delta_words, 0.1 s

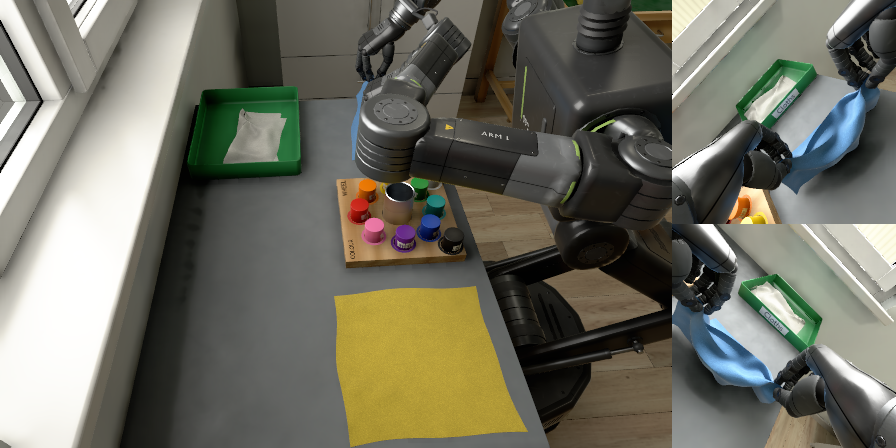R 95 599 1022, 0 100 0, -98 0 -21, 0, tips 17 40 123, 23 54 126, 4 55 126, -13 48 122, -28 49 109. L 100 599 841, 1 100 0, 98 -1 -20, 0, tips 17 -48 121, 22 -61 126, 4 -56 125, -12 -53 122, -27 -55 109. Base. Camera 687, 0 74 67, 100 0 0

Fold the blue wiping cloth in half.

Rt502530485i497481491m501491495r500499499l500500500 Lt503478488i498519493m501508496r500500500l500500500 B500500500
